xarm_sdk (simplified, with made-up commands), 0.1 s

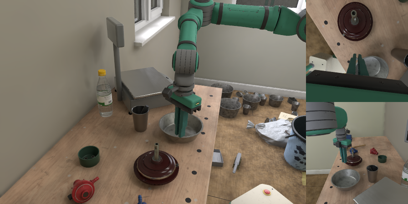R 108 569 102, 0 0 -100, 99 14 0, 8. Camera -455 1011 637, 75 -43 -50, -50 -87 1
arm.set_servo_cartesian([107.7, 569.4, 101.7, -179.8, -0.1, 98.0])
arm.set_gripper_position(56)

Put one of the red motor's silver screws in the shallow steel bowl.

arm.set_servo_cartesian([145.7, 531.0, 97.4, -180.1, 0.3, 93.0])
arm.set_gripper_position(49)
